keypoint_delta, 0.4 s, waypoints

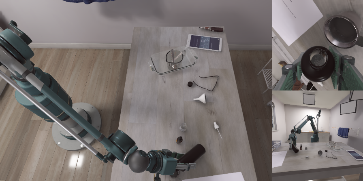R 164 952 133, 73 68 7, -60 59 54, 54. Camera 1891, -8 86 50, 100 9 0

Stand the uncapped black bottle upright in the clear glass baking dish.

R501494502495507500498501494
